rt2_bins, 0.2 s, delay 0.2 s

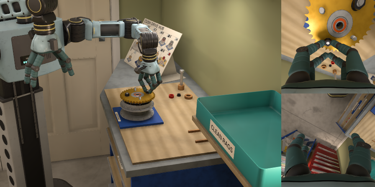R 560 -191 372, 0 0 -100, 0 100 0, 112, tips 19 -66 131, 19 66 131, -19 66 131, -19 -66 131. L 465 344 139, -1 7 -100, -100 -8 0, 12, tips 18 13 131, 19 -15 131, -19 -6 128, -19 6 128. Base. Camera 1507 -717 785, -66 63 -41, 69 72 0

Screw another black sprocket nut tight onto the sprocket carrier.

0 128 128 128 128 128 128 0 128 128 128 128 128 128 128 128 128 128 128 128 128 128 128 129 127 128 254 128 128 128 128 128 128 128 128 128 128 128 128 128 128 128
